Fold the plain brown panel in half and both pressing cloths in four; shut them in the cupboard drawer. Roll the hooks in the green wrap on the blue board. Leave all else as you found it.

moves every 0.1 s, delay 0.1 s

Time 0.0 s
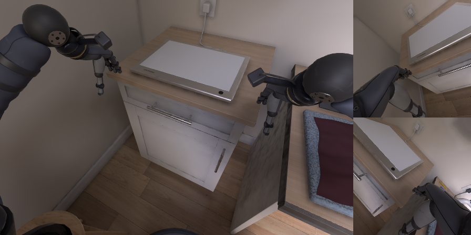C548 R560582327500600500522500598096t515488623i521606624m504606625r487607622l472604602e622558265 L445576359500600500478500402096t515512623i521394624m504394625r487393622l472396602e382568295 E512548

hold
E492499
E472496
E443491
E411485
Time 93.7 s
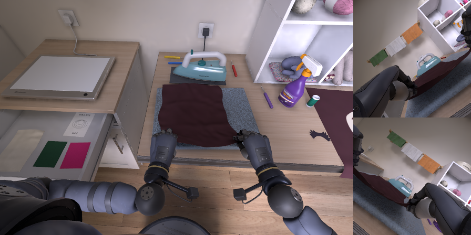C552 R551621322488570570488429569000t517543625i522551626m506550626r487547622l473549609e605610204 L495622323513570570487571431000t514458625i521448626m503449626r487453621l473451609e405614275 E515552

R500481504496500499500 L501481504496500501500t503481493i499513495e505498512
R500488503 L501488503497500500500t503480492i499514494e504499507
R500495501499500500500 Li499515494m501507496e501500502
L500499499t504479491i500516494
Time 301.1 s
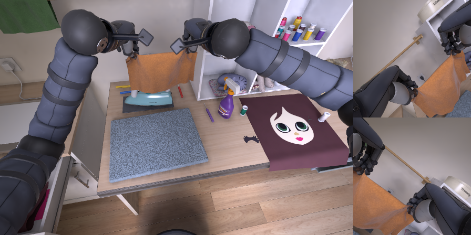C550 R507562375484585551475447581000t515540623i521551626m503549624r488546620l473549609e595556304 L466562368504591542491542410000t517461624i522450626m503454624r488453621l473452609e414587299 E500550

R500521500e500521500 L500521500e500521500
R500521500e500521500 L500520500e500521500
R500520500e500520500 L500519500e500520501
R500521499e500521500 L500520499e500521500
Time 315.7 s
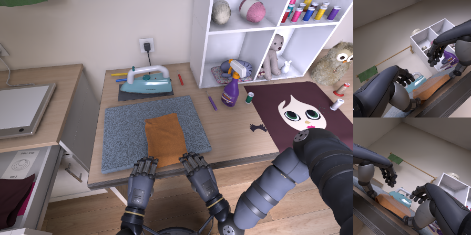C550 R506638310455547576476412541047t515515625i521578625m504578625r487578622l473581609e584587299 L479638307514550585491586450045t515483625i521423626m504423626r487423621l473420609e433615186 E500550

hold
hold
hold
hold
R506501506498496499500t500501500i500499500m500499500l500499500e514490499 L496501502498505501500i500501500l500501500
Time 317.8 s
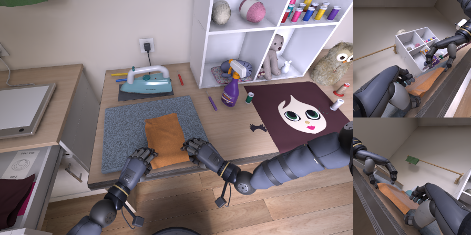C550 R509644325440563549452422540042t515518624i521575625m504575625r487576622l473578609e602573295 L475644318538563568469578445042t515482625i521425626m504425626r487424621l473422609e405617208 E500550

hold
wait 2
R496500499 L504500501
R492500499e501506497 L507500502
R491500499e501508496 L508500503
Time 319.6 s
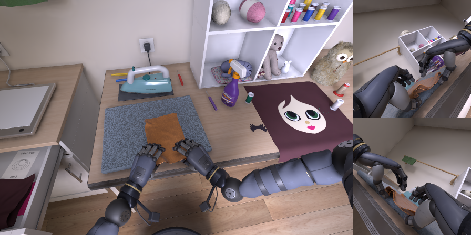C550 R501642324442558557459419541042t515518624i521575625m504575625r487576622l473578609e602584289 L482640321533558574476581447045t516485625i521425626m504425626r487424621l473422609e420622205 E500550

R499496499502506502500 L499493506503494499500t498494500m500501500r500501500
R500497499502505502500 L499493506502494500500t498492499i500503499m500501499r500506500l500506500
R500499500502504501500 L499495506501495500500t498485498i500506499m500503499r500506500l500506500
R500500500502504501500 L499495506501495500500t499477496i499510498m500505499
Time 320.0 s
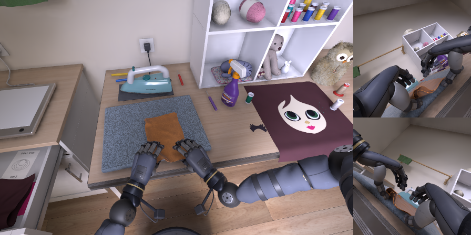C550 R501640324446555563464417542042t515518624i521575625m504575625r487576622l473578609e601588288 L482637323527557578482582446045t517487625i521428625m504426625r487429621l473427609e429623202 E500550

R500499500502503501500 L498496506501496500500t500473494i499511498m500506499
R501499500501502501500 L499499502500498500500t499505501i500495501m500498501r500495500l500495500
L500500500500499500500
Lm500496501
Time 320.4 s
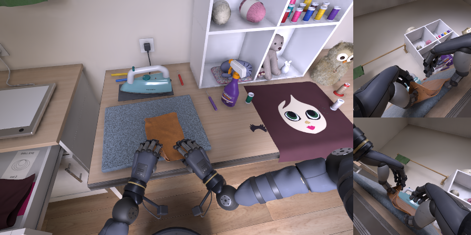C550 R501640324447553566467415542042t515518624i521575625m504575625r487576622l473578609e600590287 L481636324524556579484583446024t516470623i521432625m504429625r487429621l473427610e435623200 E500550

L500500500i500497500
hold
hold
R500498500 L498499499501500500500t500502500i500499500m500499500r500499500l500499500
R500496501501501501500 L496498498t500503500i500498500m500498500r500498500l500498500
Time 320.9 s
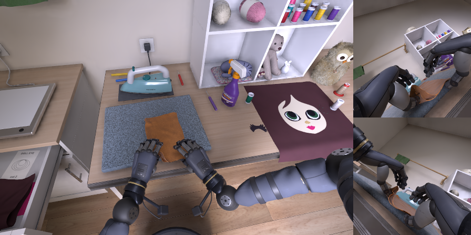C550 R501640324447553566467415542042t515518624i521575625m504575625r487576622l473578609e600590287 L481636324524556579484583446037t515479624i521427625m504427625r487426621l473424609e435623200 E500550

R500495502 L496498498501500500500t500502500
R500496502501501501500 L496499498t500502500i500498500r500498500l500498500
R500496503 L495499498501500499500m500499500
R500496504501501501500 L494498498502499499500i500499500m500499500
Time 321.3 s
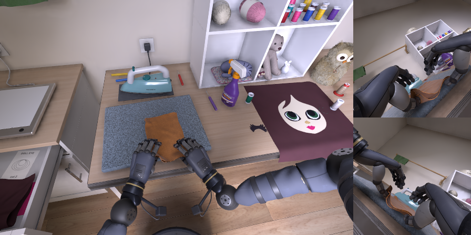C550 R501638325448552568469414541042t515518624i521575625m504575625r487576622l473578609e601590287 L480636324524555580484584447042t515482624i521425625m504425625r487424621l473422609e433623200 E500550

R500496505501502501500 L495498497
R500497505t500501500r500497500l499497500 L495498497501499500500
R500498504501501500500i500499500r500499500l499499500 L496498498501498500500
R500498504501501500500i500499500r500498500l500498500 L497499499
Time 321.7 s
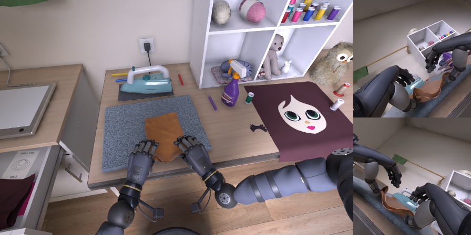C550 R501637327448550569470414541042t515519624i521575625m504575625r487576622l473577609e600590287 L477635323523553581486585449043t515482624i521424625m504424626r487424621l473422609e431622199 E500550

R500498503500501500500m500499500r500501500l500501500 L498500499500499500500
R500499503500501500500
R500499502500501500500 L499500499500499500500
hold
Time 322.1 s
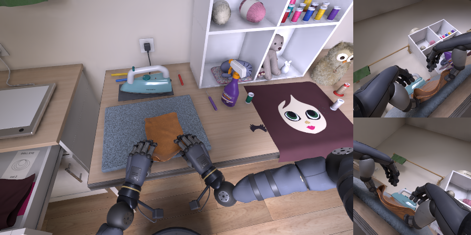C550 R501636328449550570471413540040t515519624i521575625m504575625r487575622l472577609e600590287 L476635322522553582487585449043t515482624i521424625m504424626r487424621l473422609e431622198 E500550

hold
hold
R499501501496501497500r500497500l500498500 L501501501497499501500t500499500m500501500r500503500l500503500
R499501502492503495500t500505500i500497500m500498500r500494500l500494500 L502501501495498501500t501494499i500503499m500502499r500506500l500506500
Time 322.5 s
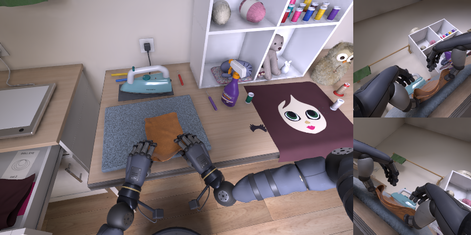C550 R501636329450550571471413541040t515519624i521575625m504575625r487575622l472577609e600590287 L476635322521553582487585449043t515482624i521424625m504424626r487424621l473422609e432622197 E500550

R499500502490504494500t500503500m500497500r500497500l500497500e501492505 L503501501494498501500t500496500i500503500m500504500r500503500l500502500
R499500501490503493500t500506499i500497500r500496500l500496500 L502502501495498501500t500495500m500502500r500503500l500503500
R498500500491502493500t501514497i500493499m500495499r500496500l500496500 L501503500495498501500t501488498i500506500m500504500r500503500l500503500
R499501500492502494500t500504500i500495500m500495500r500495500l500495500 L501503499494498502500t500496500i500504500m500505500r500505500l500504500
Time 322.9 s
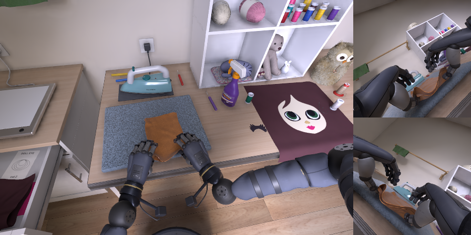C550 R501637329458563565466422553033t515523624i521572625m504572625r487571622l472573609e600587289 L477636323518559579487581442036t515478624i521427625m504427625r487428621l473426609e441621195 E500550

R500501500492501495500t499501501i500496500m500495500r500496500l500496500 L502502499494499502500t500498500i500504500m500505500r500505500l500504500
R501502499492501496500t499499502i500497501m500496501r500495500l500494500 L502501499494499501500t499500501i500504500m500505500r500505500l500505500
R501502499494501496500i500496500m500495500r500495500 L500502499495499501500m500505500r500505500l500505500
R501502499496501497500t500504500i500495500m500495500r500497500 L500502498496500501500t500497500i500504500m500505500r500504500l500505500e506499499
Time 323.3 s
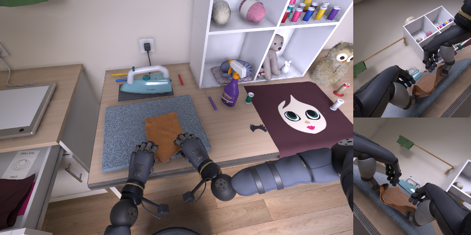C550 R501638329465574557461433564021t515529625i521565626m504565626r487564622l472565609e601584290 L477637322515567573487574434024t515472624i521433625m504433625r487435621l473432610e453619193 E500550

Rt500507498i500496499m500498499r500496500l500496500 Lt500496500i500504500m500505500r500503500e495501500
Rt501515496i500492498m500496499r500496500l500496500 Li500504500e491502501
Rt500503499i500499500m500499500r500496500 Li500501500m500501500r500504500l500504500e490502502
Rt501506498i500497499m500498499l500498500 Lt501490497i500505499m500503499r500505500l500505500e489502502
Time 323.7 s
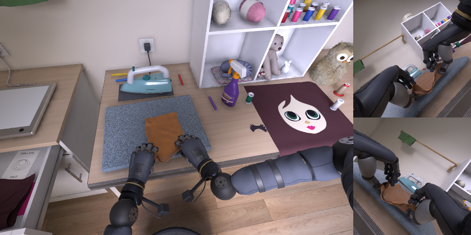C550 R502638328467576555460435565008t515537623i521559624m504561625r487559622l472561609e601584291 L477637321514569571486572433015t515469624i521437625m504439625r487438621l473436609e452619193 E500550

Rt499493502i500503501m500501500r500503500l500503500 Lt500497500i500501500m500501500r500503500e489502502
Rm500501501l500504500 Lt501492498i500504499m500503499r500502500l500503500e490502502
Lt499505502i500499501m500499501r500496500l500496500e490502502
Le489502503
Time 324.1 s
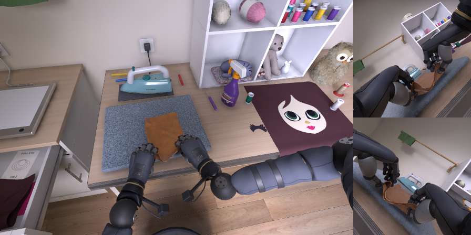C550 R502639328467576555460435565010t515535624i521560625m504561625r487560622l472562609e601584291 L477638321514569571486572433007t516463623i521440625m504441625r487443622l473441610e447620194 E500550

Le488502503
Lt500502500m500499500e487502504
L500500500e486502504
Le484502505
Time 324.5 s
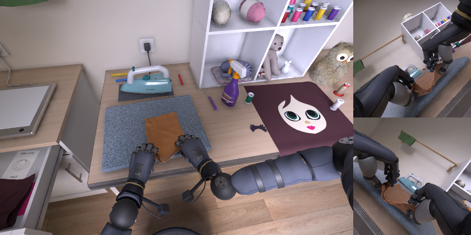C550 R502638328467576555460435565012t515533624i521560625m504561626r487561622l472563609e601584291 L478638321514569571486572433013t515467625i521439626m504440626r487439622l473436610e442621195 E500550

Le481502506
Le478502508
R500500499499500500500t500503500i500497500m500496499r500497500l500496500 Lt500496500i500504500m500503500r500503500l500504500e475502511
R500501499498501499500t501506498i500498499m500498499r500495500l500494500 L500501500499500500500t501493498i500504499m500502499r500507500l500507500e476502511
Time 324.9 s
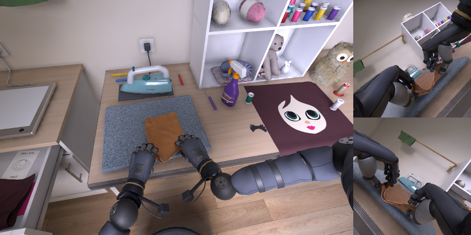C550 R502639328467576555460435565012t515533624i521560625m504561626r487561622l472563609e601584291 L478638321514569571486573433013t515467624i521439626m504439626r487439622l473436610e434622198 E500550

R501501499497501498500t500503500i500498500m500497500r500497500l500496500 L500502499497500500500t500497500i500504500m500503500r500503500l500504500e480501510
R501501499t500503499i500499500m500499500r500496500l500496500 Lt500497499i500503499m500501499r500506500l500505500e489500505
Rt501509497i500495499m500497499 L500501498t501489497i500507498m500504499
R501501499t500502501i500496500m500495500r500494500l500494500 Lt502478491i499512495m500506497l500504500
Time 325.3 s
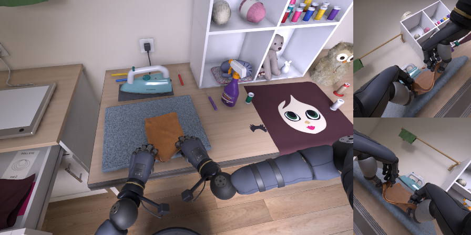C550 R502639328468579553460438568006t515537624i521558625m504558625r487557622l472558609e601583291 L478638321514571569486571431005t515463624i521444625m504442625r487444622l473442610e427623201 E500550

Rr500494500l500494500 L500501499t503477489i499512494m500507497
Rt500499502i500497501m500496501r500494500l500494500 Li499514494r500501500
R500500499t500504500i500496500m500495500r500495500 L500501499r500501500
Rt500506500i500494500m500495500
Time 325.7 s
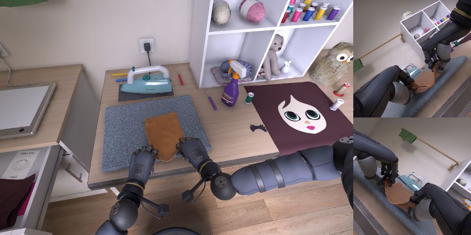C550 R502639328468579553460438568000t515539625i521555626m504553625r487550622l472551610e601583291 L477639321514571569486571431000t514456622i521444625m504446623r487448622l473446610e427622201 E500550

Rt500507500i500493499m500494500 Lm501505498r500501500l500501500
Rt500503499i500493498m500495499 Lt504481491
Rt501516495i499490497m500494497
Rt503530489i498485494m501490495
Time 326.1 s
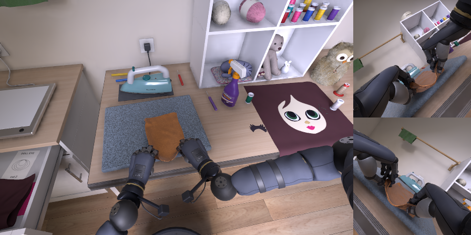C550 R502639327468579553460438568000t515538627i522552626m504550627r487547622l472549610e601583291 L477639320514571569486571431000t515456622i522444625m504445624r487449622l473447610e427622201 E500550

Rt504539484i497482492m501489494
hold
Ri497480491
hold
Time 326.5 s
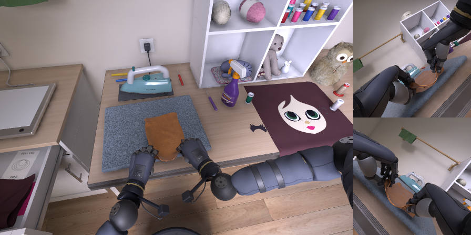C550 R502639327468579553460438568000t515541626i524552626m502549626r487547622l472549610e601583291 L477639320514571569486571431000t515456622i522444625m504445624r487449622l473447610e427622201 E500550

hold
hold
R500494502 L499494502
R500488504 L498488504499499500500
R500485504e501490505 L498485505498499500500
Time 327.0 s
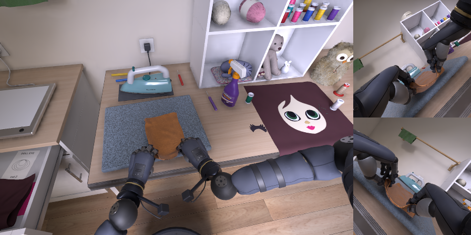C550 R502638328468579553460438568000t514542626i523552626m502549627r487547622l472549610e601583291 L477637321514571569486571431000t515456622i522444625m504445624r487449622l473447610e426622201 E500550

R499486504 L498486506498499500500
R499485504 L499486506
R500483505 L498484506498499501500
R500476509498500499500 L497475510496500501500
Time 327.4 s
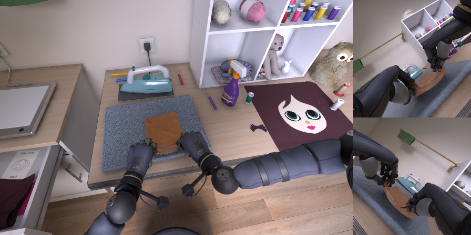C550 R502631330468579553460438568000t514542626i523552626m502549627r487547622l472549610e602579292 L477631323513573568487569429000t515456622i522444625m504445624r487449622l473447610e421623207 E500550

R499469514497499498500e502472510 L496468516494500501500e478503545
R497465517497498497500e502467511 L495465518493501501500
R497464517497498498500e502467509 L495465518493501501500
R498463516496499498500e501466508 L496464517493501502500
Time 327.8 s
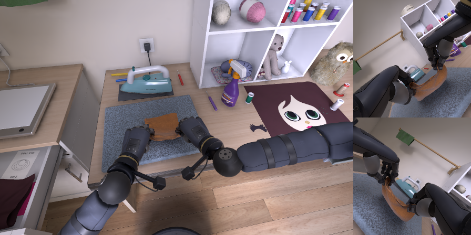C550 R501618335470582549457442569000t514542626i523552626m501549627r487547622l472549610e603569295 L475618329512578561485562423000t515456622i522444625m504445624r487449622l473447610e413625224 E500550

R499463515497499498500e501464507 L497464517493501502500
R498464514497499498500 L497465515494501501500
R498466513496499498500 L497465513495501501500
R497466512496499498500 L497465512496500501500
